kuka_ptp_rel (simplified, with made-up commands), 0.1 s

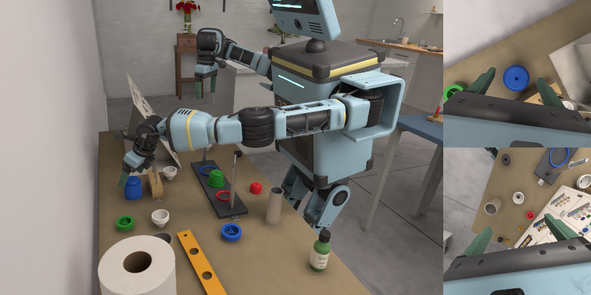R joints 118 62 -85 125 -73 101 -69, 349 -272 1152, 0 0 -100, 72 69 0, 110. L joints 96 0 -95 35 93 -56 -7, 688 16 970, 33 -29 -90, -65 -76 0, 88. Torso joints 498. Base. Camera 705 910 1513, -31 -84 -45, -94 33 4

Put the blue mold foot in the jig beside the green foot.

L: PTP_REL {A1 -0.52, A2 -0.48, A3 0.15, A4 -1.00, A5 -0.06, A6 0.31, A7 -0.61}
